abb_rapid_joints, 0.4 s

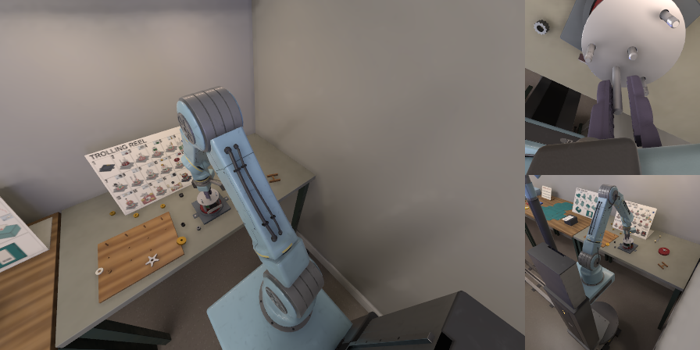R joints -6 32 -3 112 -8 41 -59, 527 28 922, 0 0 -100, 75 -66 0, 14. Torso joints 521. Base. Camera 5 135 1512, 57 -44 -70, -61 -79 0
MoveAbsJ [-5.9,32.2,-3.3,112.4,-7.6,41.3,-58.9], vmax, fine, tool0;
g_MoveTo 13.8;
Set_torso [521.1];
Set_base [0.0,0.0,0.0];

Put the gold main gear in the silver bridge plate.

MoveAbsJ [-6.1,30.7,-3.4,112.3,-8.3,43.1,-59.1], vmax, fine, tool0;
